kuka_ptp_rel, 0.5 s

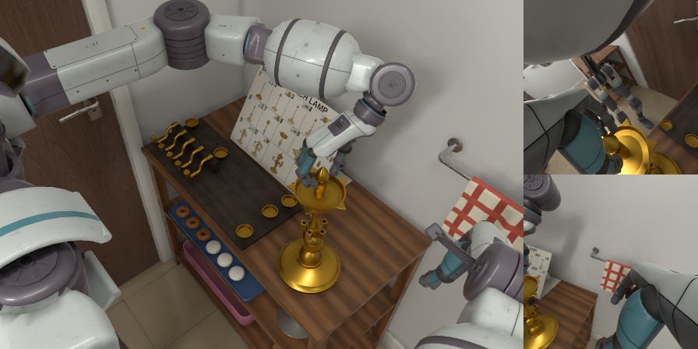R joints 95 96 -76 111 102 -54 19, 565 -504 445, 0 35 -93, 100 2 1, 43, tips 21 15 153, 22 101 155, 9 55 93. L joints 107 -3 -92 64 123 -112 -125, 606 -188 384, 0 0 -100, 95 -30 0, 38, tips 21 -29 153, 34 -86 155, 9 -87 154. Torso joints 538. Base. Camera 61 -608 1117, 44 51 -74, 76 -65 0

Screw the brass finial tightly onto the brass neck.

R: PTP_REL {A1 -0.21, A2 -0.10, A3 -0.20, A4 0.04, A5 -0.20, A6 0.12, A7 0.14}
R: GRIP(42.2)
L: PTP_REL {A1 0.63, A2 6.69, A3 0.06, A4 8.68, A5 1.32, A6 16.54, A7 23.88}
L: GRIP(38.7)
L: SET_middle({middle_x 0.0, middle_y 1.8, middle_z 0.6})
SET_torso({t1 1.5})
